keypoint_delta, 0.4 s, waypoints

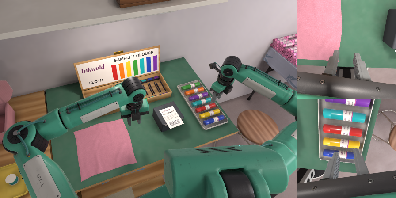R 372 784 645, 0 100 0, 78 0 62, 29. L -30 754 476, 0 100 0, 97 0 23, 30. Camera 913, 3 78 62, 100 -4 0

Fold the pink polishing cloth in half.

R375502411517501491485501506 L433514438495500478503500518
